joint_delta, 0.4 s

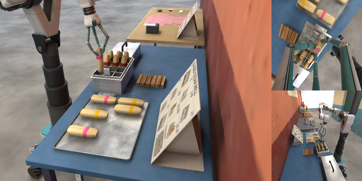R joints 111 23 -109 123 -91 69 85, 360 17 226, 18 5 -98, -95 -25 -18, 31, tips 0 -11 195, 25 7 198, -26 9 199. Torso joints 430. Base. Camera 1107 -1009 689, -41 77 -49, 89 46 -1

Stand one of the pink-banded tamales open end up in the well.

R461483468506433484555485t500500500i481497495m519496495 B500500500
